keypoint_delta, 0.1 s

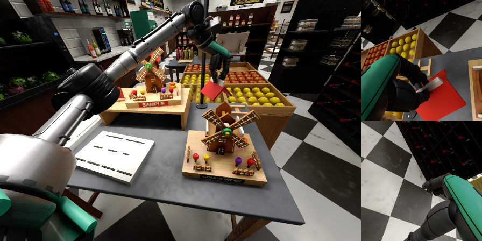R 529 158 -107, 0 100 0, 89 -1 45, 96, tips 15 -12 123, 21 106 124, 4 106 125, -13 107 122, -28 104 102. L 132 175 470, 0 100 0, -94 0 -35, 3, tips 15 -38 124, 23 -56 125, 6 -55 125, -10 -42 56, -22 -42 51. Base. Head 25 30. Camera 452, -4 62 79, 100 7 0

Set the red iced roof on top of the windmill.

R500500500 L504484444503501505497501491t501483494i499508497m500508496r500500501l500500500 B500500500
